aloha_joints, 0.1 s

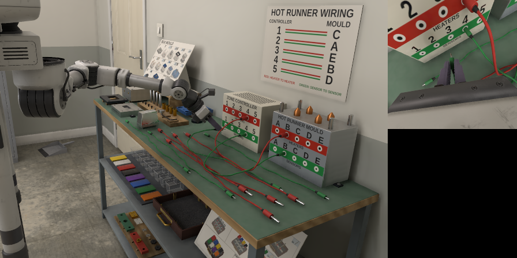R joints -64 92 98 100 109 40 -28, 889 82 75, 68 -21 -71, -31 -95 -1, 11. Torso joints 633. Base. Camera 147 -995 505, 48 82 -32, 87 -50 3
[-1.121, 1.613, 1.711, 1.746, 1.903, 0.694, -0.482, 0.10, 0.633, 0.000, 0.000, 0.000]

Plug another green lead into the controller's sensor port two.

[-1.095, 1.601, 1.711, 1.779, 2.122, 0.798, -0.797, 0.00, 0.633, 0.000, 0.000, 0.000]
